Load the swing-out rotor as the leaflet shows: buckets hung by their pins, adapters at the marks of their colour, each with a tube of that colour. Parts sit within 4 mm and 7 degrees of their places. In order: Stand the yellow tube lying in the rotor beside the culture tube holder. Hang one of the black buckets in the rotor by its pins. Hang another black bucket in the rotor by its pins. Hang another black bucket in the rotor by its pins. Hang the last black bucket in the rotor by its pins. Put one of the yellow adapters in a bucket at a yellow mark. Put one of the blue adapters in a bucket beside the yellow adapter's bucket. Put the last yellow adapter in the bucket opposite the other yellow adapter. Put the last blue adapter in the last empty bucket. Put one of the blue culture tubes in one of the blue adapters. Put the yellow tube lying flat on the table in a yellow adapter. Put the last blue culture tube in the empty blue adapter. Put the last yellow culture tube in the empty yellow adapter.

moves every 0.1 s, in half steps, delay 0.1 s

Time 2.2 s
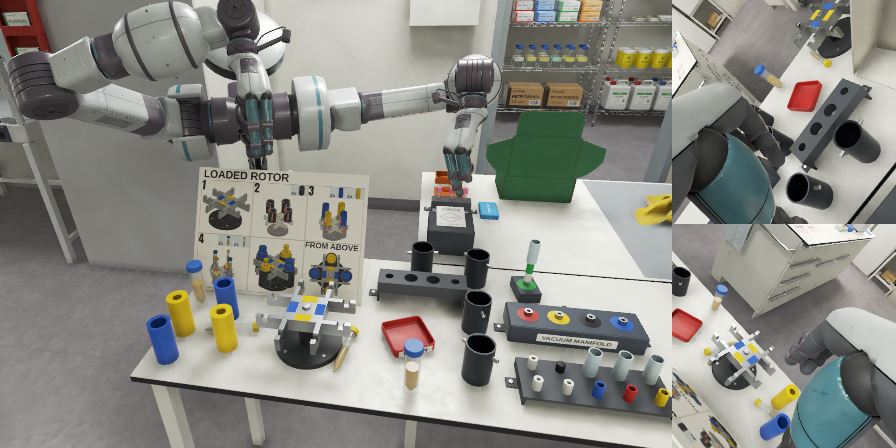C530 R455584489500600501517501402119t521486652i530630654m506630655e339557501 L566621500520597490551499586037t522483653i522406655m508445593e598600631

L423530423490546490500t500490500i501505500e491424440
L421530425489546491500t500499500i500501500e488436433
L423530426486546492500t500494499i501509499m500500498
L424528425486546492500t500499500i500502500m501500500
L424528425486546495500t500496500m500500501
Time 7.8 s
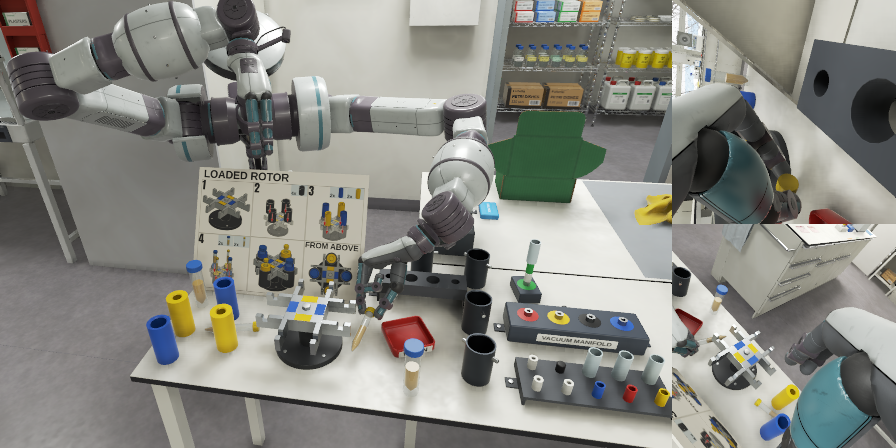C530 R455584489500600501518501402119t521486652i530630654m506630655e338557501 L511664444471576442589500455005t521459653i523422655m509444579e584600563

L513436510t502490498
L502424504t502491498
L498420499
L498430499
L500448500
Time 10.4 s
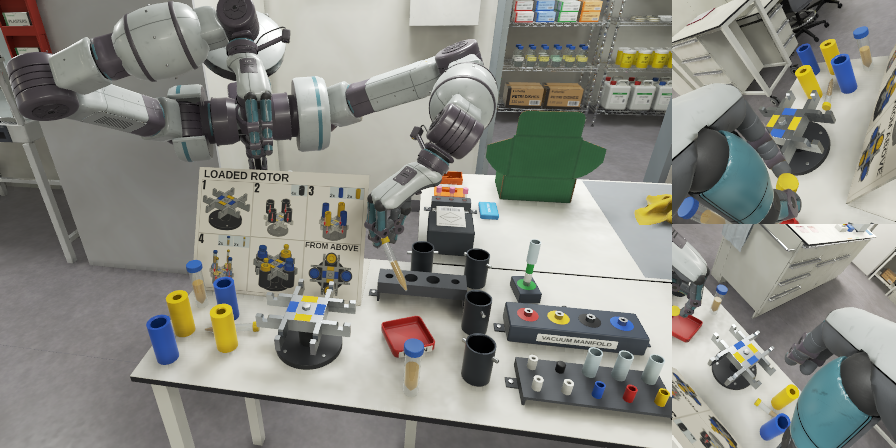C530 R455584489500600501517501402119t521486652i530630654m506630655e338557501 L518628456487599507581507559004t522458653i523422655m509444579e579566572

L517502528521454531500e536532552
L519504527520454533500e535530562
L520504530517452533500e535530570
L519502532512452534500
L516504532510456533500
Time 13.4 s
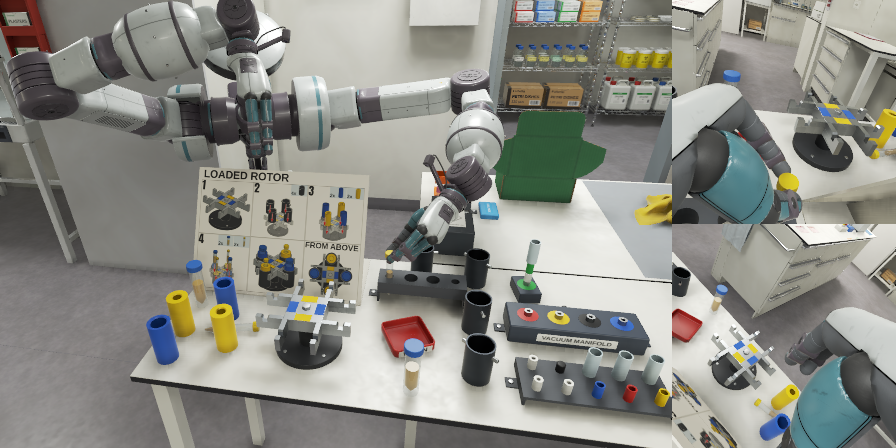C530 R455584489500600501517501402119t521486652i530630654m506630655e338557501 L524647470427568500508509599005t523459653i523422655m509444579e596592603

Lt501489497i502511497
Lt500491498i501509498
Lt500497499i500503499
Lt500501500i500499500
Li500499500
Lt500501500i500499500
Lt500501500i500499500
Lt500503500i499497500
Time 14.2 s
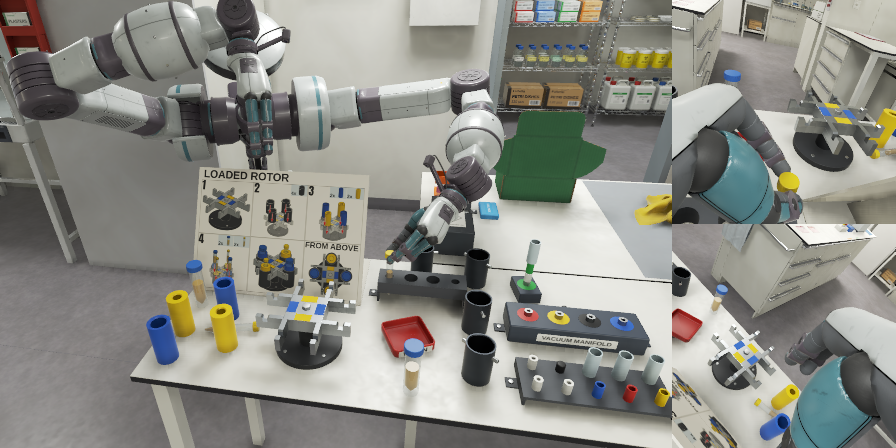C530 R455584489500600501517501402119t521486652i530630654m506630655e338557501 L524647470427568500508509599008t523460653i523420655m509444579e596592603

Lt500504500i499496500
Lt500504500i500498500m500501503
Li500501500m500501507
L500496500t499502500m500500507
L500476500t499503500i500500499m500503506
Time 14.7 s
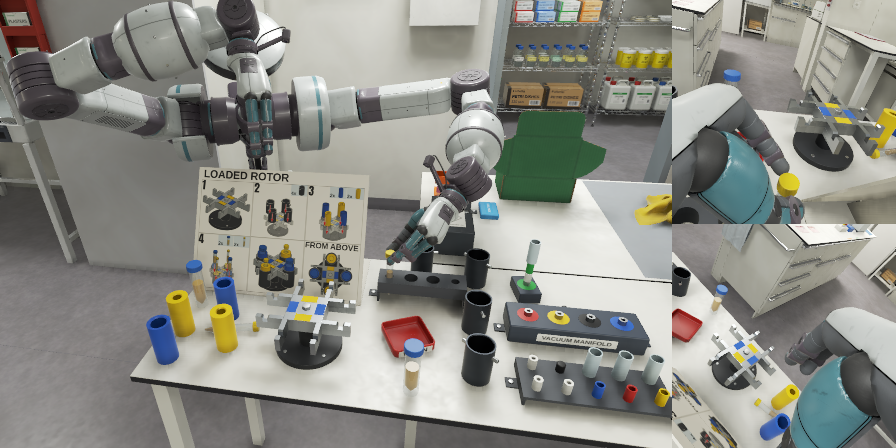C530 R455584489500600501517501402119t521486652i530630654m506630655e338557501 L524647470427568500508509599013t522465653i523417655m509446583e596592603

L500450500t499502500m500502505
L500424500m500501505
L500412500i500499500
L500414500
L498428499502500501500m500499502
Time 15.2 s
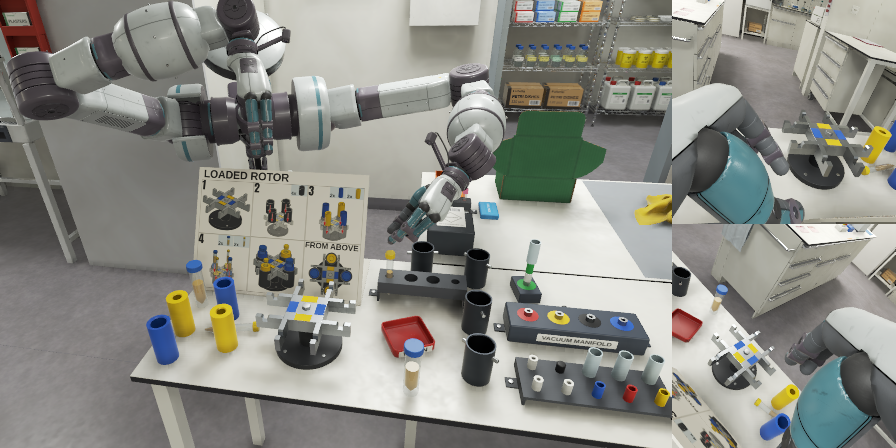C530 R455584489500600501517501402119t521486652i530630654m506630655e338557501 L524631470427569500508509599014t521467653i523417654m509447591e596588605

L500446500
L501464498m500499502
L500482500
L500494500
hold
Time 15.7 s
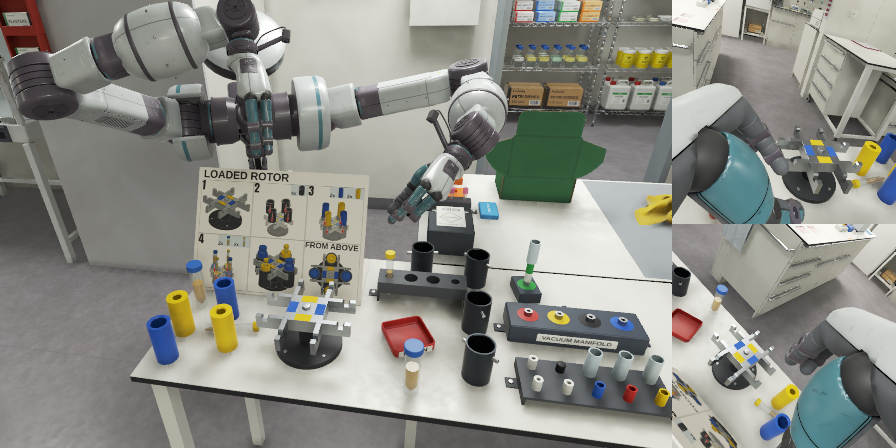C530 R455584489500600501517501402119t521486652i530630654m506630655e338557501 L524621470427568500508508599015t521467653i523417655m509446593e595584605

hold
R500496500 L500496500
R499486502e507506490 L500484500e499488502
R500470503e511504486 L500470500498500499500e498472503
R500458503e514492488 L500456500e498460503
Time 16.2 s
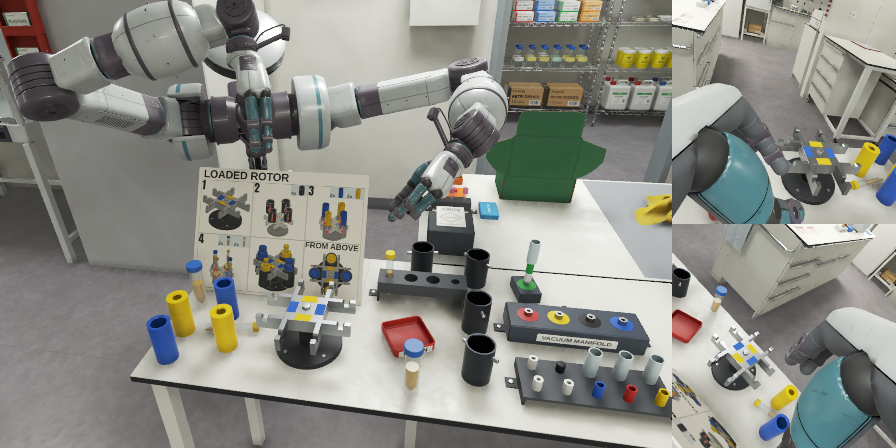C530 R455582489500600501517501402119t521486652i530630654m506630655e339557500 L524618470427568500508509599015t521467653i523417655m509446593e595583605

R499450502e512480494 L499448502e498454503
R499446502e510474497 L499444502e496452502
R500454500e507474498 L499454502e497456500
R500458500e506472499 L500458500e497456500
R501460498e504468501 L501460498e497456500
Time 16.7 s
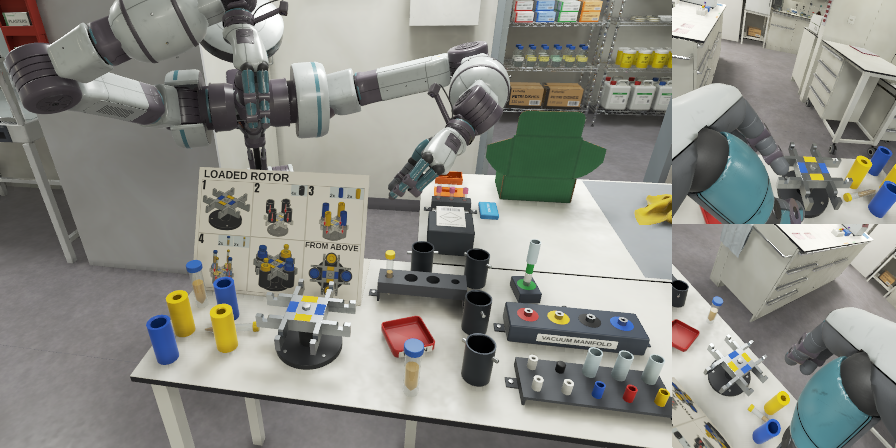C530 R454569489500600501517501402119t521486652i530630654m506630655e342553499 L524606470427568500508509599015t521467653i523417655m509446593e594572606

R500460500e503468502 L500460500e497456500
R500458500498500499500e503468502 L500458500e499460502
R500458500e503468502 L500456500e499458502
R500456500e504464501 L500456500e497456500
R500454500e506462502 L500456500e497452500
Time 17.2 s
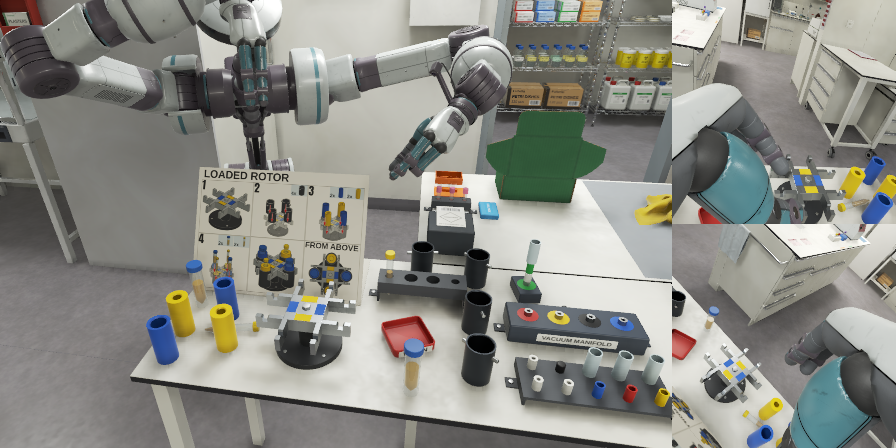C530 R455558489501600500517500402119t521486652i530630654m506630655e343544499 L524595470427568500508509599015t521467653i523417655m509446593e593561606

R500454500e505462504 L500454500e497450500
R500458500e503464502 L500458500e497454500
R500468497e502470501 L500468500e498456499
R501480496502500501500e503480500 L500482497e498466499
Re504500495 L500498497
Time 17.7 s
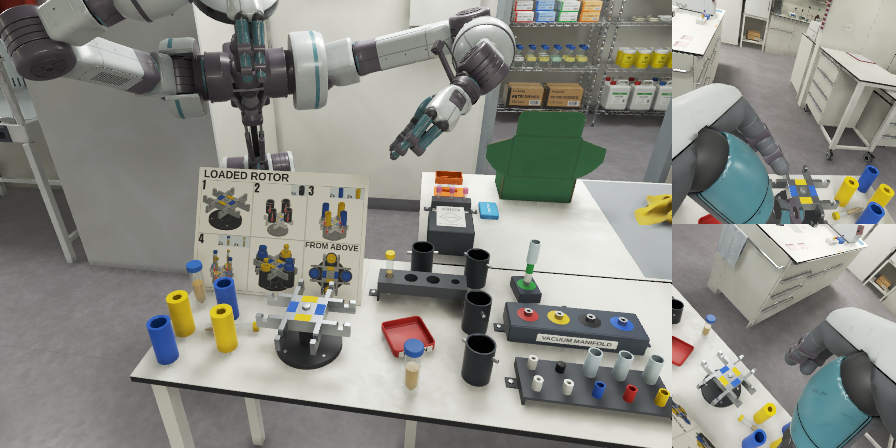C530 R455548489500600500517500402119t521486652i530630654m506630655e343535500 L524584470427568500508509599015t521467653i523417655m509446593e593549606

L501506498502500501500
R501500498
hold
hold
B500500498
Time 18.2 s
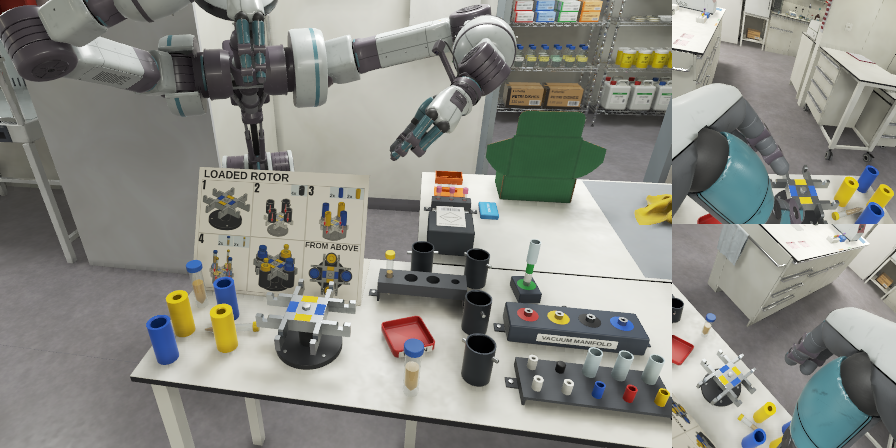C530 R455548489500600501517501402119t521486652i530630654m506630655e344535499 L524585470427568500508508599015t521467653i523417655m509446593e593547606

B501498489
B504495473
B506493455
B508490441
B508489433
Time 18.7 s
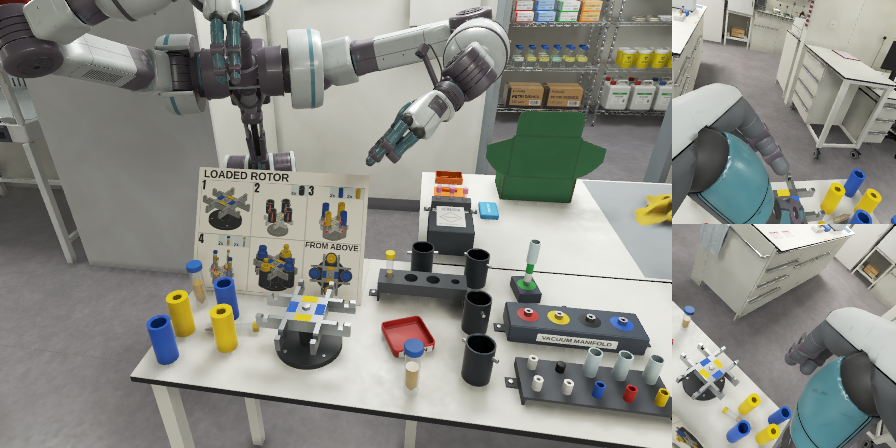C530 R440548485499600501509501400119t521486652i530630654m506630655e334535503 L508585460427568506517509598015t521467653i523417655m509446593e589548593

B508488432
B508489437
B507491447
B505494462
B502497480
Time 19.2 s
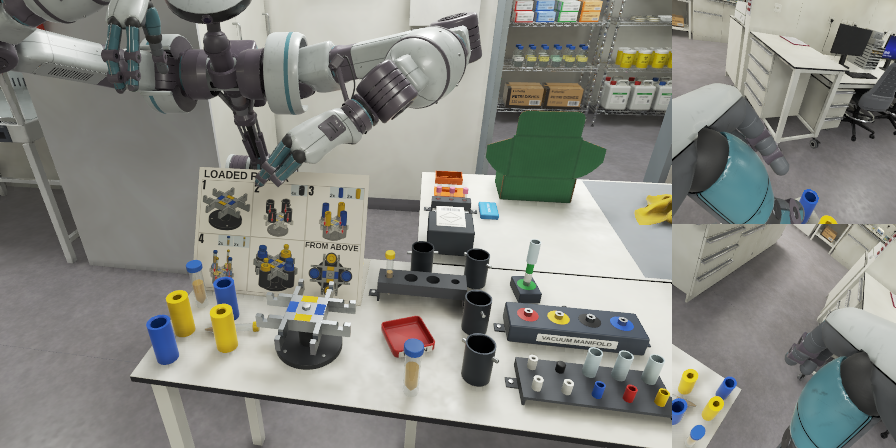C530 R401548479501600501487501401119t521486652i530630654m506630655e301535522 L461585440431568523538508592015t521467653i523417655m509446593e570547552

hold
hold
hold
hold
hold
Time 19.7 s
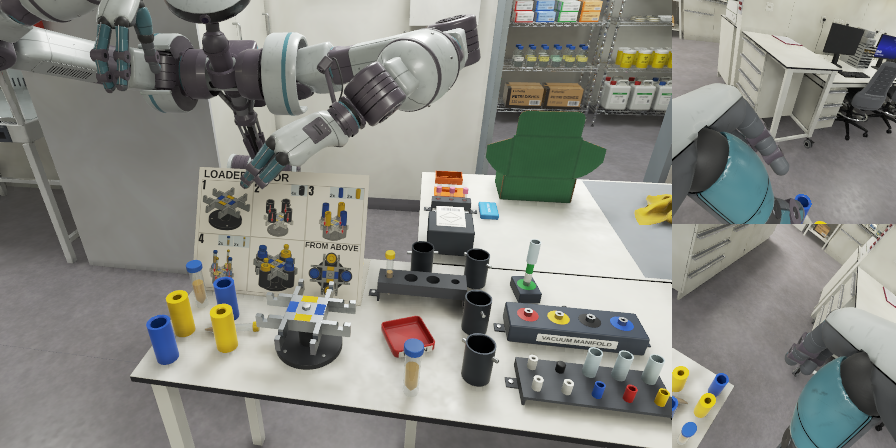C530 R399548480500600501485501401119t521486652i530630654m506630655e297535525 L458584440431568524540509591015t521467653i523417655m509446593e566547546

hold
hold
hold
hold
Lt500503501i500496501m500500502
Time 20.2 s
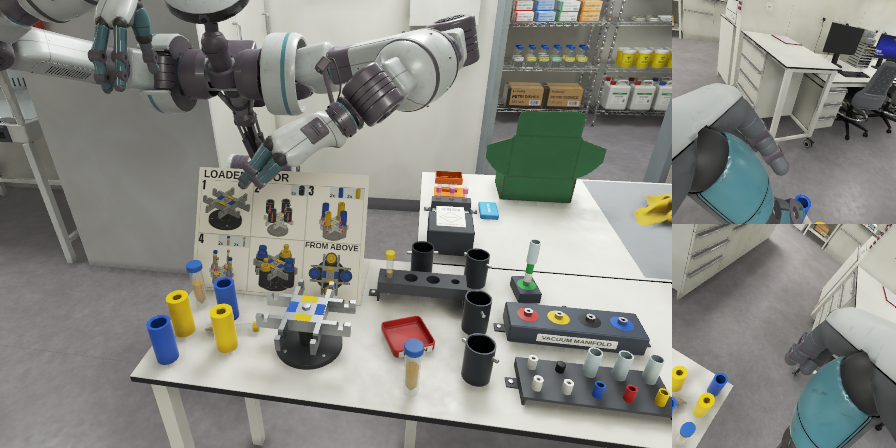C530 R398548480500600501485501401119t521486652i530630654m506630655e296535525 L458585439431568524540509591015t521467653i523417655m509446593e566547546

Lt500514502i500483503m499497518
Lt500528502i500469502m497476546
Lt500539499i504463499m497448556
Lt501531497i506474497m498437540
Lt500520496i506484496m500453515
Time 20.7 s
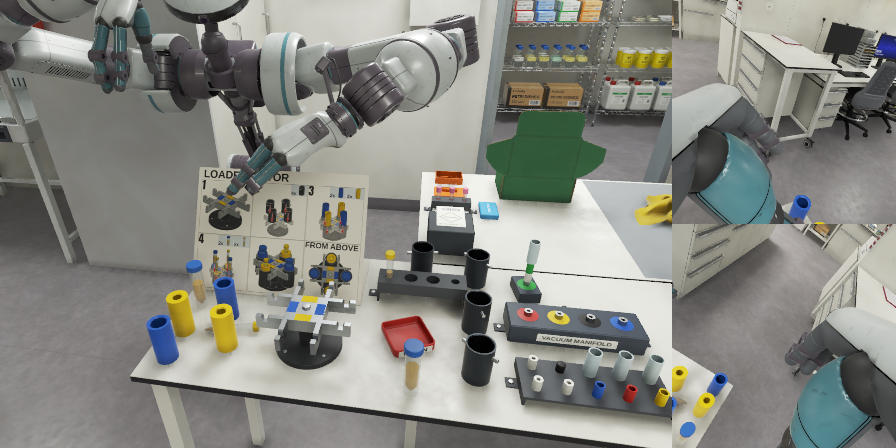C530 R398548480500600501485501401119t521486652i530630654m506630655e296535525 L458585439431568524540509591083t521500655i525381656m506412648e566547546

Lt500509498i504493498m500475501
Lm500485499
Lm500491500
Li500503501m500502500
L517508501500490497500t500496501i500509501m500509500
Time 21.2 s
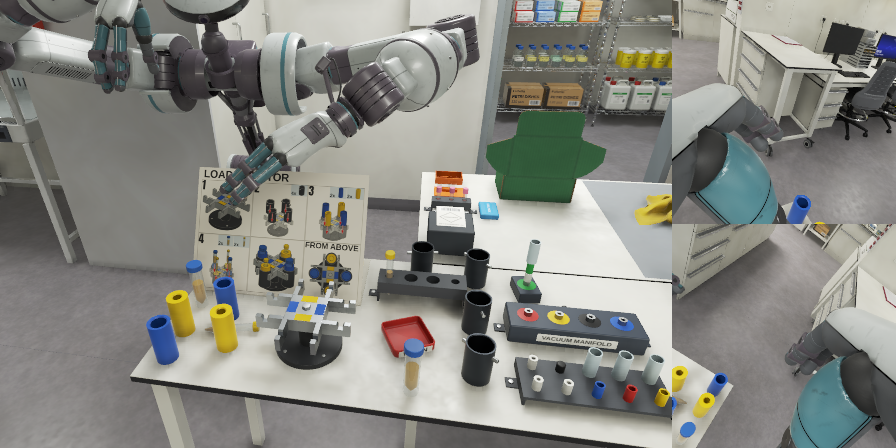C530 R398548480500600501485501401119t521486652i530630654m506630655e296535525 L458585439431568524540509591119t521514652i530370653m506371654e566547546

L540520503499478492500t500493501i500512501m500512500
L565532507497466488500t500490501i500512500m500511500e534514561
L577536508498460483500t500490500i500510500m500511500e537526566
L584540506499456482500t500490500i500510500m500511500
L583542503499456482500t500490500i500510500m500511500
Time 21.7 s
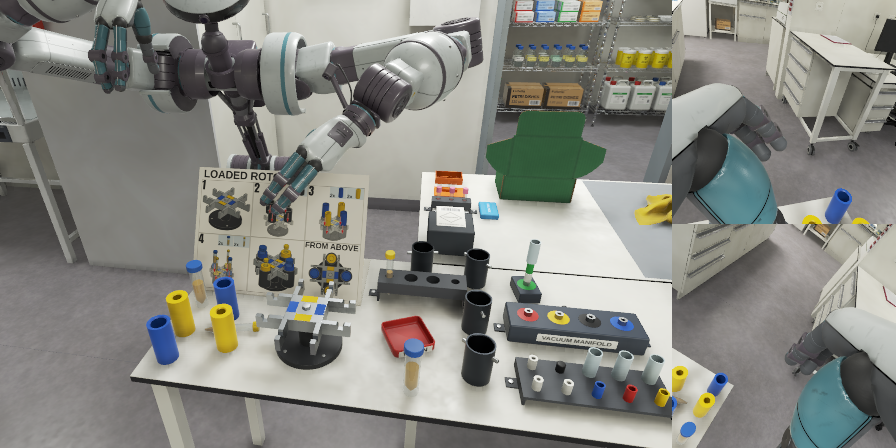C530 R398548480500600501485501401119t521486652i530630654m506630655e296535525 L471592439434575506516507598093t522501653i530388654m506388654e572550557

L583546503500454480500t500489500i500511500m500505500
L588548504504452478500t500488500i500505500m500505500
L593548503505448476500t500499500i500501500m500501500
L596550503507446478500t500496500i500503500m500504500e515550527
L596552500509444479500t500499500i500502500m500501500
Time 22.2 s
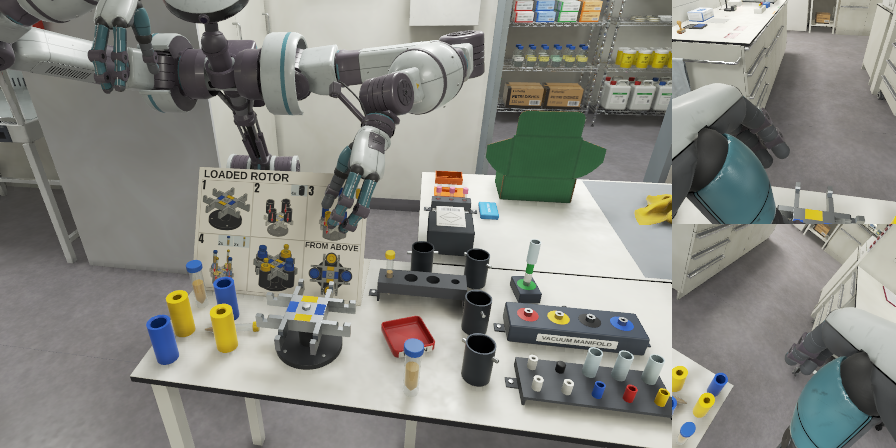C530 R398548480500600501485501401119t521486652i530630654m506630655e296535525 L494604439450585483475505597071t522489653i530398654m506397654e579559570

L596554500511446479500t500495500m500502500
L594552499513446480500t500496500i500503500m500502500
L594552499515446481500t500490500i500507500m500504500
L597552498516444482500t499500500i500499500m500501500
L597552498518446483500t500501500i500497500m500499500
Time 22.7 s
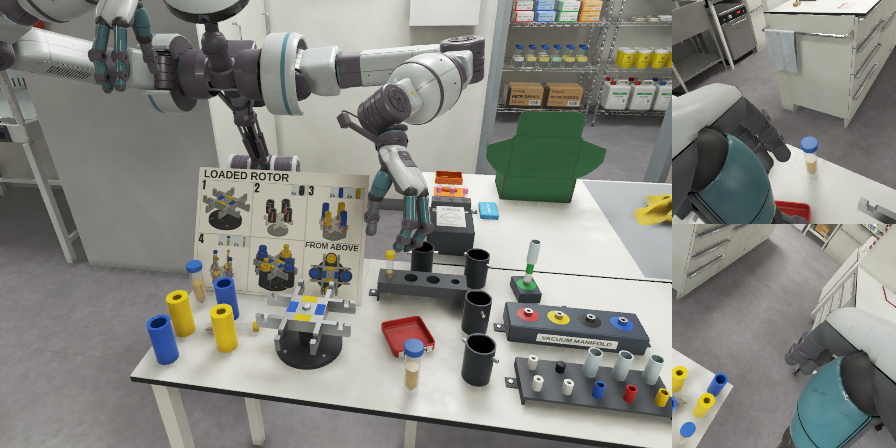C530 R398548480500600501485501401119t521486652i530630654m506630655e296535525 L519618438474593474434503575058t522481653i530404655m506401654e579562571

L595552497521446486500
L596552496523446487500t500501500
L598550494521444489500
L598550494523444490500
L596552496523446493500
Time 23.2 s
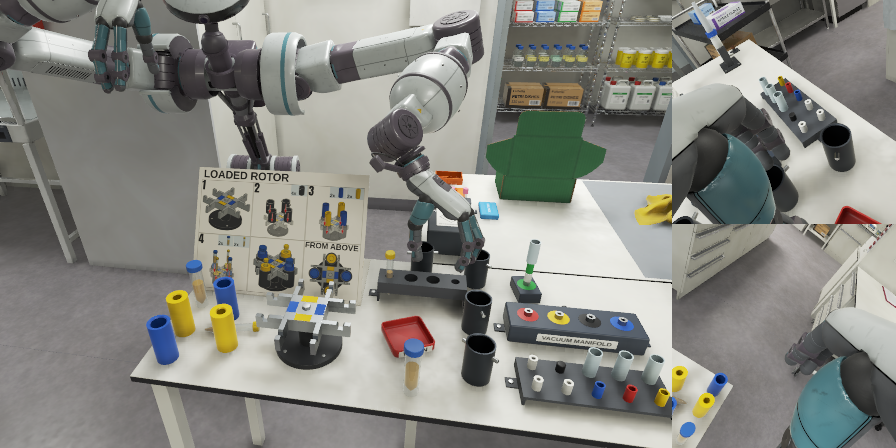C530 R398548480500600501485501401119t521486652i530630654m506630655e296535525 L547632438495599485405501532064t521484653i530400655m506400654e570545555

L586552496521450496500
L575550494520456497500
L552544494516466499500
L530536497511474499500
L513522500
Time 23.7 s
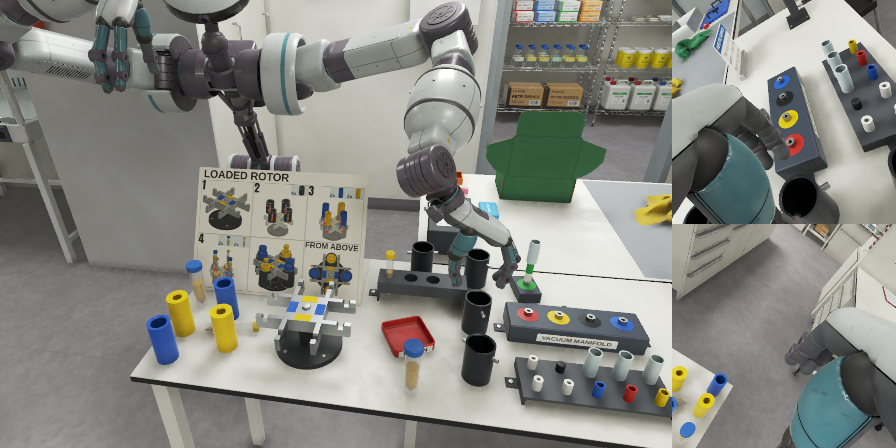C530 R398548480500600501485501401119t521486652i530630654m506630655e297535525 L564644437499600498400499499064t521484653i530400655m506400654e562542542

hold
hold
L499498502500500500500
L500502500
L503514502502498501500
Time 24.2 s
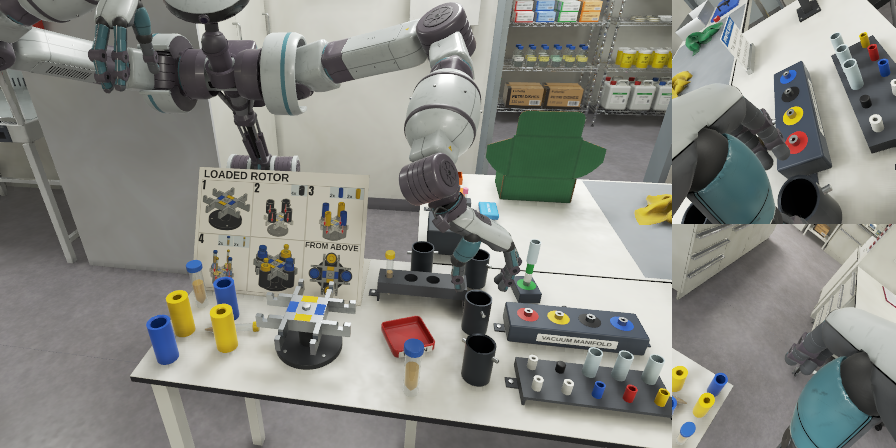C530 R398548480500600501485501401119t521486652i530630654m506630655e296535525 L565646437500600500400500495064t521484653i530400655m506400654e560543538

L506526505503498500500
L504538505
L502540501
L500532500
L500520500
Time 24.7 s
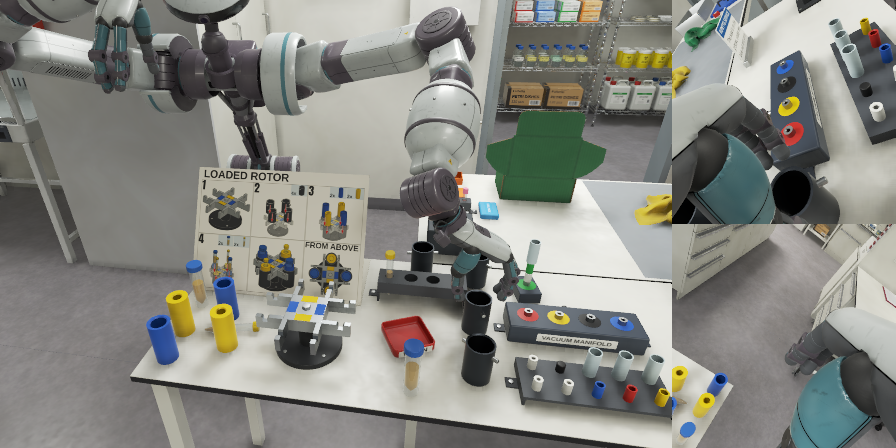C530 R398548480500600501485501401119t521486652i530630654m506630655e296535525 L565653438500600501400500494064t521484653i530400655m506400654e559545536

hold
hold
L500500500t500498500i500502500m500502500
Lt500495500i500505500m500505500
Lt500491500i500508500m500508500
Lt500489500i500510500m500510500
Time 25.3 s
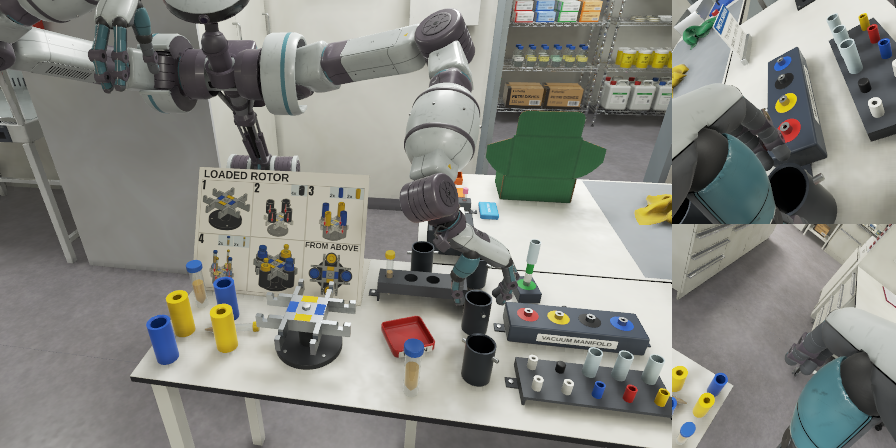C530 R398548480500600501485501401119t521486652i530630654m506630655e296535525 L565655438500600501400500494060t521482653i530402655m506402654e559546535

Lt500501500i500507500m500507500
Lt500497499i500502499m500499499
Lt501487498i500507499m500499499
Lt502476495i500510497m500502498
Lt502479496i500512498m500504499
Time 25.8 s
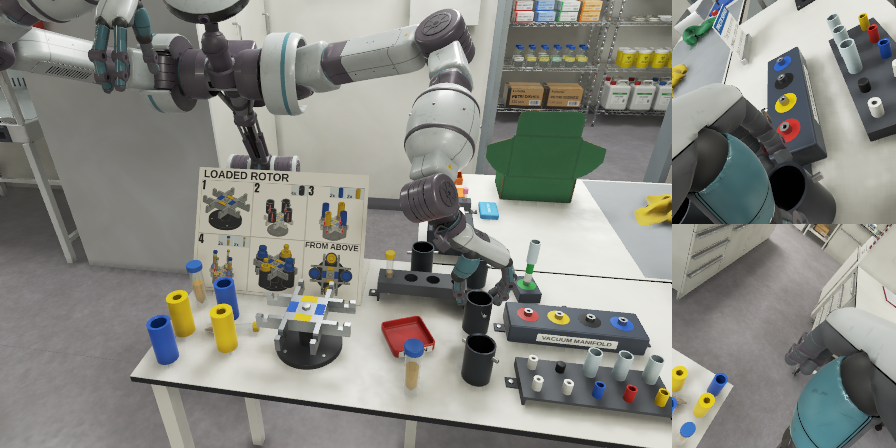C530 R398548480500600501485501401119t521486652i530630654m506630655e296535525 L565655438500600501400500494048t521477653i530408654m506408654e559546535

Lt502478496i499517497m500508499
Li499518497
hold
hold
L500472500
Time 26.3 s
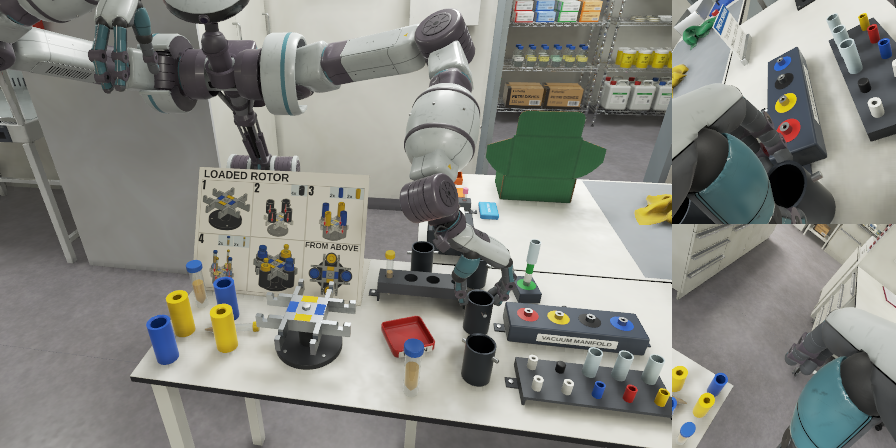C530 R398548480500600501485501401119t521486652i530630654m506630655e296535525 L565655438500600501400500494045t521475653i530408655m505410654e559546535

L497440500500502500500
L491408498499514502500
L482394497500530503500
L473388492502542504500
L461396488502550504500
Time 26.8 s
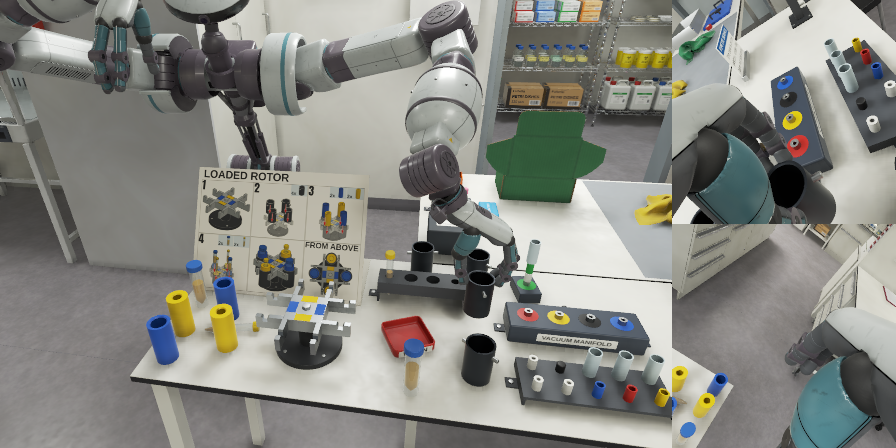C530 R398548480500600501485501401119t521486652i530630654m506630655e296535525 L564639438499600501400499505045t521475653i530409655m505410654e562541543

L440420479501556506500
L419446471501558506500t503477495
L401472465502554504500
L394488461502550504500
L391498462504550505500
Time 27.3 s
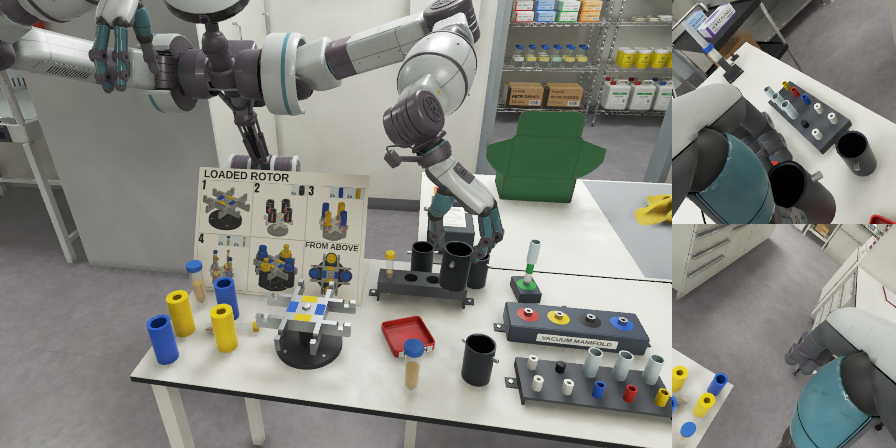C530 R398548480500600501485501401119t521486652i530630654m506630655e297535525 L544621431497600504416495554045t521475653i530409655m505410654e563536548

L391500462504550505500
L391500462502548504500
L391500462502548504500
L391500462502548504500
L391500462504550505500
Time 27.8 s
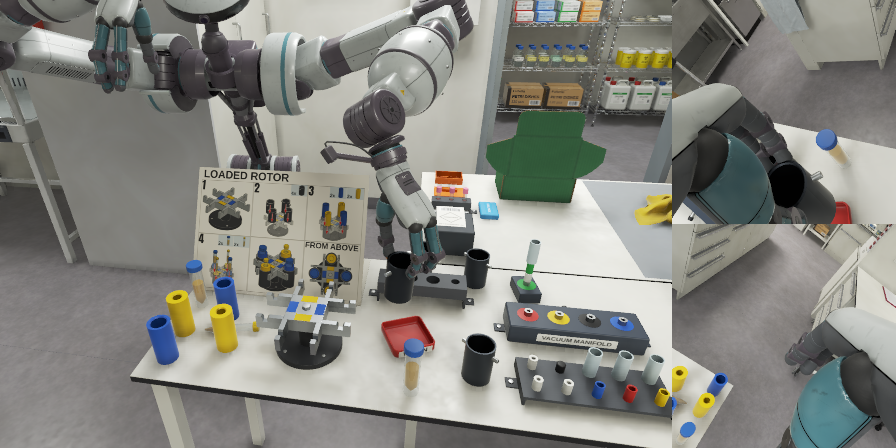C530 R398548480500600501485501401119t521486652i530630654m506630655e297535525 L516620422497600508447491584045t521475653i530409655m505410654e555531538

L389500461504550505500
L391500462503548502500
L390500463503548502500e457506447
L390500463503548502500
L398506465503546502500
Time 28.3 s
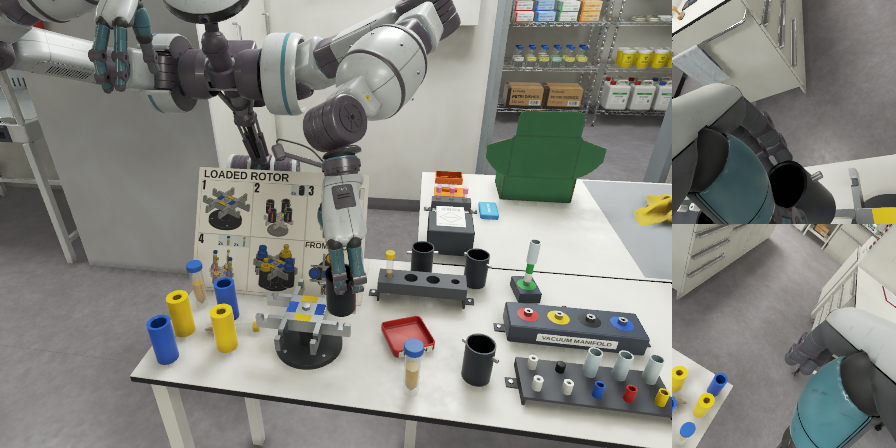C530 R398548480500600501485501401119t521486652i530630654m506630655e297535525 L491620414500599513484487598045t521475653i530408655m505410654e546530527

L410510469503540502500
L437520477503532502500
L463526486503524502500
L486522495500512503500
hold
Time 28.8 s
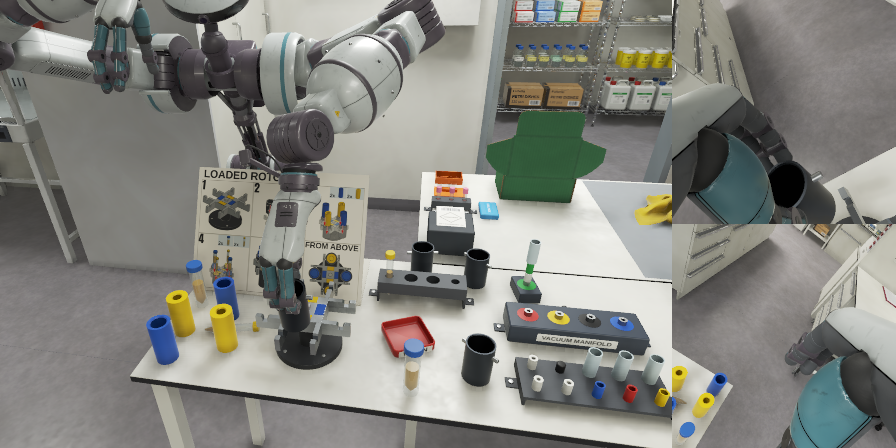C530 R398548480500600501485501401119t521486652i530630654m506630655e296535525 L472623407504599516517484597045t521475653i530408655m505410654e536533516

L499500502
hold
hold
hold
hold
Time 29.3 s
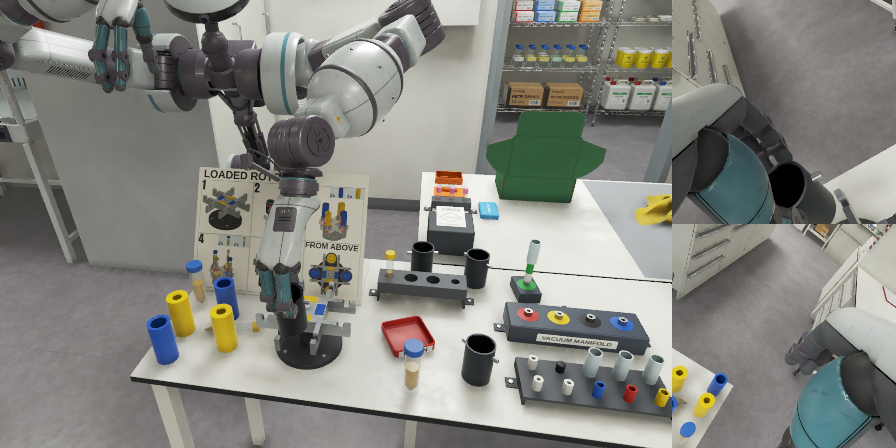C530 R398548480500600501485501401119t521486652i530630654m506630655e296535525 L471624407503599515518485597045t521475653i530408655m505410654e536534516

L500500500
hold
hold
hold
L503512502
L506524502500498497500
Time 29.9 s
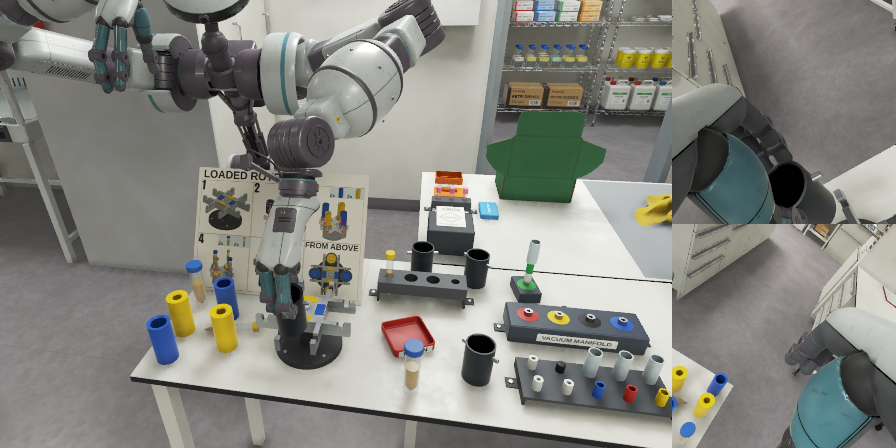C530 R398548480500600501485501401119t521486652i530630654m506630655e296535525 L471625407503599515518485597045t521475653i530408655m505410654e536534516

L506530505
L502524504
L501526506
L501530506
L501544508
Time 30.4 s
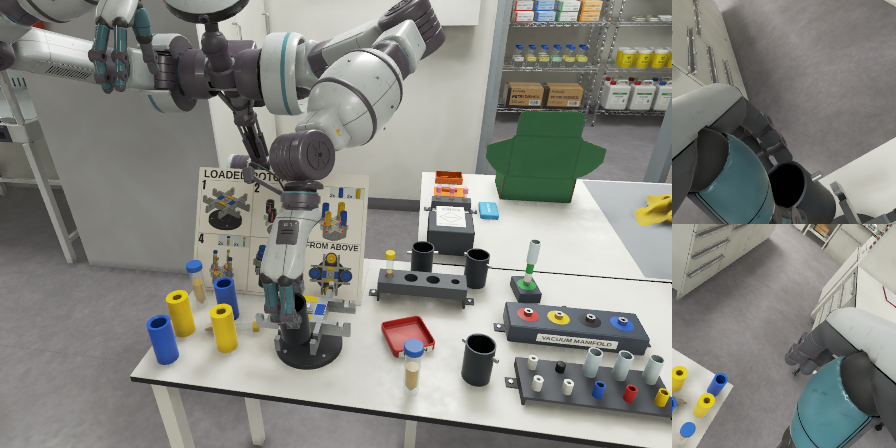C530 R398548480500600501485501401119t521486652i530630654m506630655e296535525 L472631408504599515517485597045t521475653i530408655m505410654e536536515

L503554510
L503560512
L503556510
L502542507
L499528504
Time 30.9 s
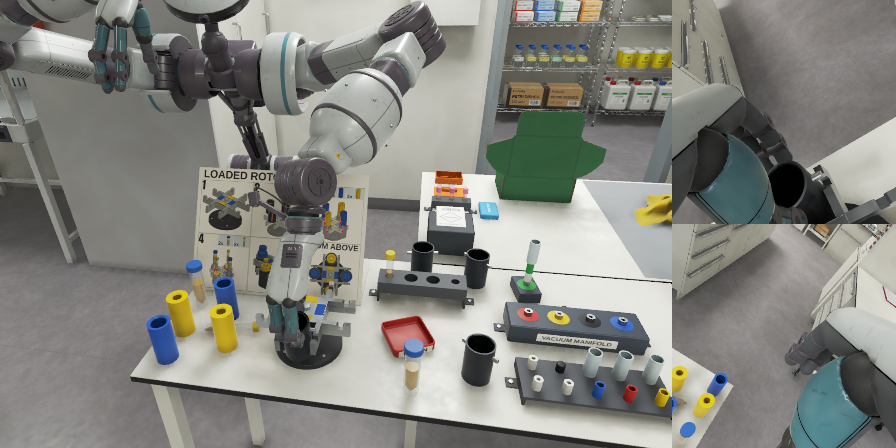C530 R398548480500600501485501401119t521486652i530630654m506630655e296535525 L473645410504599515517485597045t521475653i530408655m505410654e536540514

L499514502
L500512500
L500506500
hold
hold
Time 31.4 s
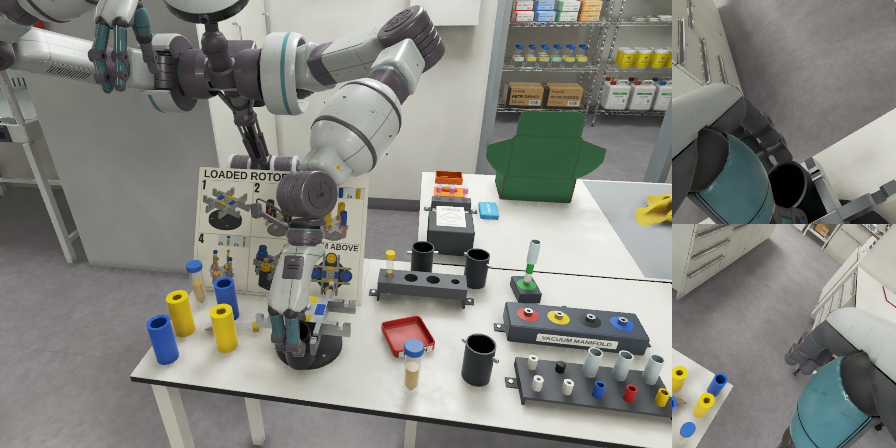C530 R398548480500600501485501401119t521486652i530630654m506630655e296535525 L473649411504599515517485597045t521475653i530409655m505410654e536542513

Lt503483497i499512498m501505499
L500502500t501494499i500504499m500502499
Lt500501500i500499500m500499500
hold
Lt500501500m500499500
Lt500501500i500499500m500499500
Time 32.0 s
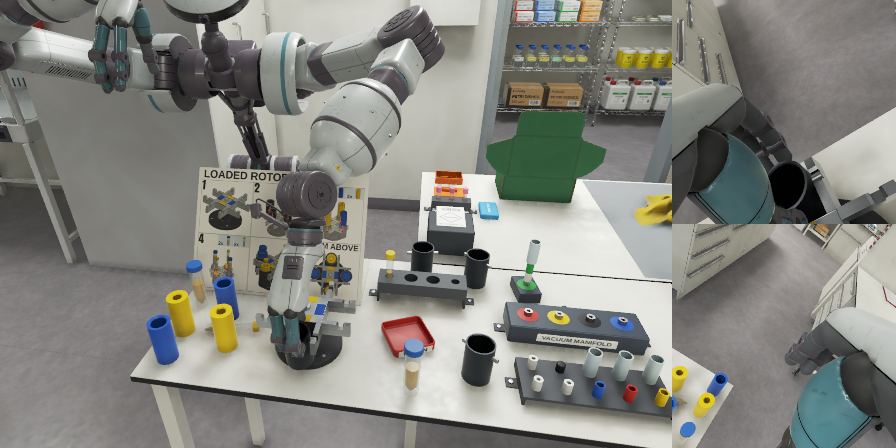C530 R398548480500600501485501401119t521486652i530630654m506630655e296535525 L473649411504599515517484597049t521477653i530406655m505409654e536542512

Lt500503500i500497500m500497500
Lt500505500i500495500m500495500
Lt500505500i500497500
Lt500504500i500499500
L500496500m501498500
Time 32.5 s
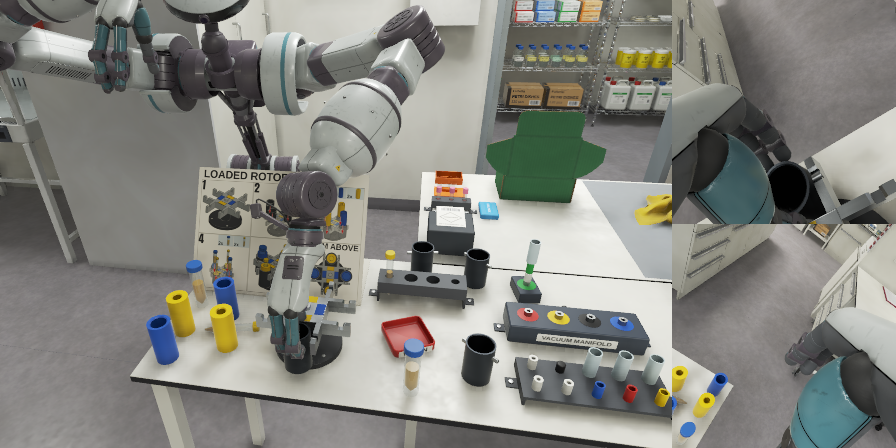C530 R398548480500600501485501401119t521486652i530630654m506630655e296535525 L473649411504599515517485597057t521481653i530402655m505404654e536542513

L502472501500498500500t500503500i499497500m501496500
L506450505497492500500
L535452524497474500500t500501500i500498500m500498500
L569474545497454500500e547478551
L590490556496442502500
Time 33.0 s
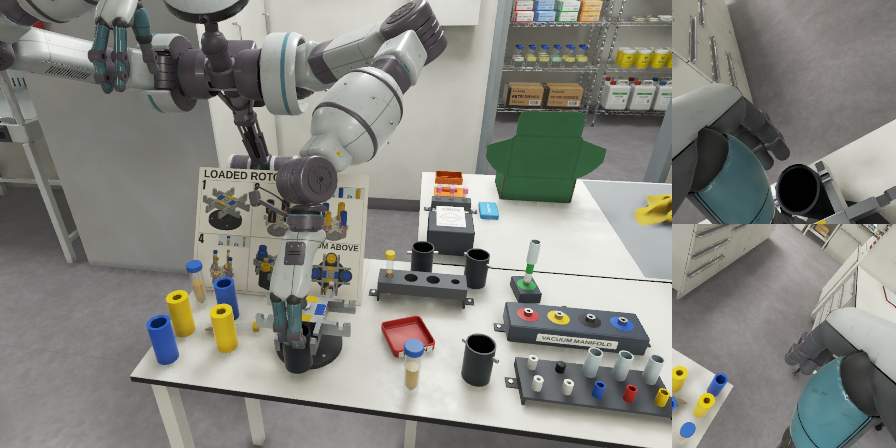C530 R398548480500600501485501401119t521486652i530630654m506630655e296535525 L477642414502599514505486599064t521484653i530400655m506400654e541537519

L595498560497440500500
L595502563498440499500
L594502562497440498500
L594500562497440498500
L594500564497440498500
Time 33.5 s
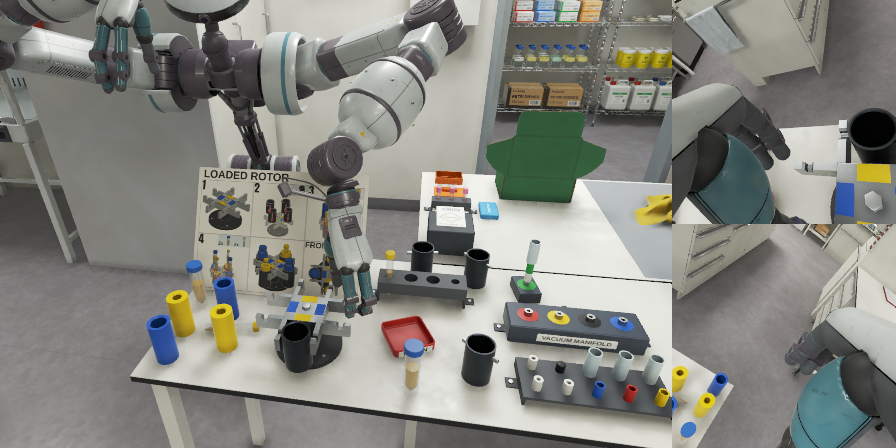C530 R398548480500600501485501401119t521486652i530630654m506630655e296535525 L499641428495599510459489590064t521484653i530400655m506400654e553536532

L594502564500440497500
L595502563500440497500
L595502560498440496500e536526545
L595502563499440494500e534530544
L594502564501440496500
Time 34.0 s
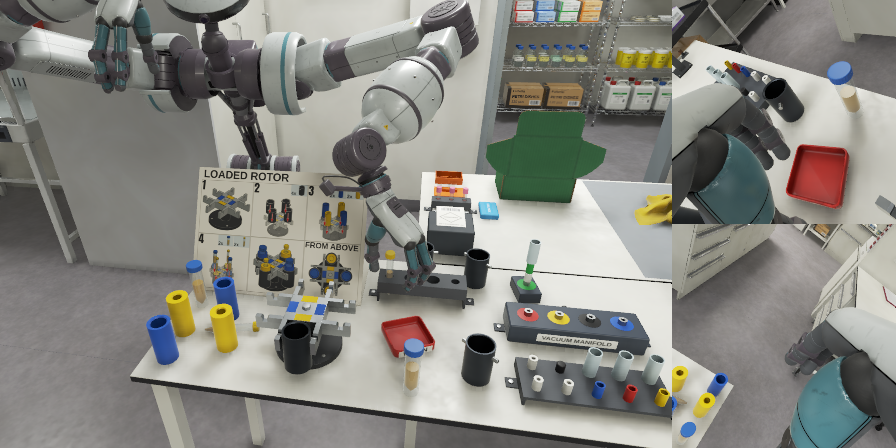C530 R398548480500600501485501401119t521486652i530630654m506630655e296535525 L522641443493600503418492557064t521484653i530400655m506400654e564541546

L594500564501440496500
L593502563501440496500
L594502562502440494500
L594502562504440495500
L595502563504438495500
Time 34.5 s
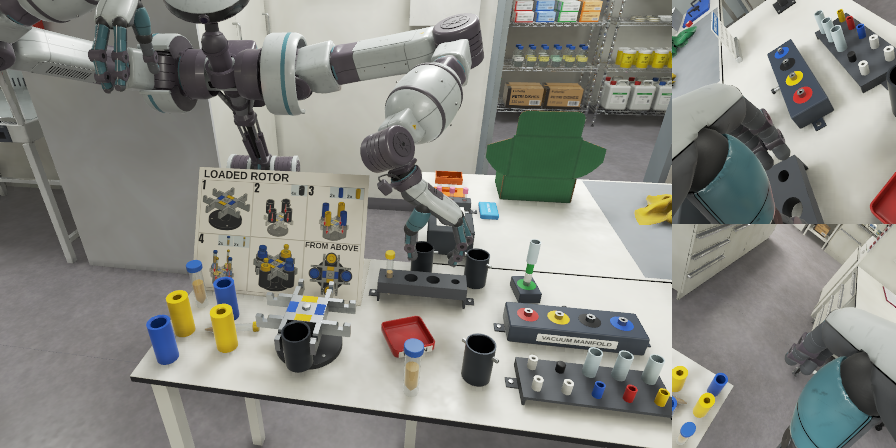C530 R398548480500600501485501401119t521486652i530630654m506630655e296535525 L546641459495600499400495508064t521484653i530400655m506400654e573550558

L594502564502438497500
L594502562502440494500
L582508555504446495500
L567514544504452495500
L545522530502462497500
